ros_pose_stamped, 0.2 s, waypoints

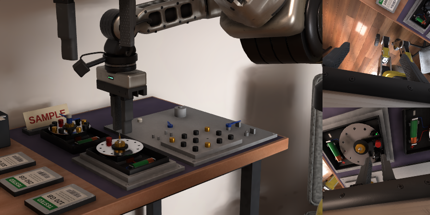R 476 12 916, 0 0 -100, 97 -25 0, 21. L 298 272 1142, 0 0 -100, 0 -100 0, 110. Base. Camera -190 824 1266, 55 -79 -28, -82 -57 -1
right_pose: {position: {x: 0.4758, y: 0.0119, z: 0.9165}, orientation: {x: 0.792, y: 0.610, z: -0.001, w: 0.000}}
right_gripper: {position: 0.0206}
left_pose: {position: {x: 0.2985, y: 0.2716, z: 1.1417}, orientation: {x: 1.000, y: -0.001, z: 0.000, w: 0.001}}
left_gripper: {position: 0.1100}
base: {forward: 0.0000, left: 0.0000, turn_left: 0.000}

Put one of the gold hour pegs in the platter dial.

right_pose: {position: {x: 0.4456, y: -0.0298, z: 0.9185}, orientation: {x: 0.792, y: 0.610, z: -0.002, w: -0.001}}
right_gripper: {position: 0.0219}
left_pose: {position: {x: 0.2984, y: 0.2712, z: 1.1420}, orientation: {x: 1.000, y: -0.001, z: 0.000, w: 0.001}}
base: {forward: -0.0001, left: 0.0000, turn_left: 0.000}
